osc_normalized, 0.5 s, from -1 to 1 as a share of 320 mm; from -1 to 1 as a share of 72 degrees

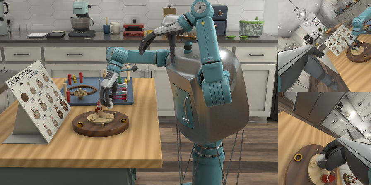R 536 25 118, 0 -1 -100, 76 65 -1, 22, tips 16 28 124, 24 64 125, 7 65 125. L 420 316 381, 23 -11 -97, -87 42 -26, 96, tips 15 12 123, 21 -106 124, 4 -106 125. Base. Camera 875 1480 626, -30 -91 -30, -95 31 0

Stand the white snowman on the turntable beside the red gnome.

[0.001, -0.001, -0.069, 0.000, 0.000, 0.000, 0.85, 0.000, 0.000, 0.000, 0.000, 0.000, 0.000, 0.000, 0.000, 0.000, 0.000, 0.000, 0.000, 0.000, 0.000, 0.000, -1.00, 0.000, 0.000, 0.000, 0.000, 0.000, 0.000, 0.000, 0.000, 0.000, 0.000, 0.000, 0.000]
